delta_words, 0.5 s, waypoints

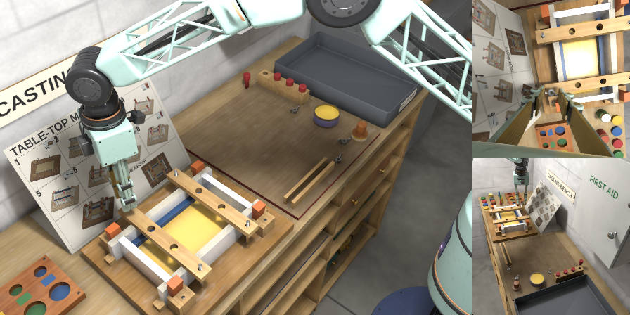R -271 834 728, 0 100 0, 52 0 -85, 37. Camera 996, 0 70 72, 100 0 0

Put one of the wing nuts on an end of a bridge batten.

R right 1 down 14 close 6
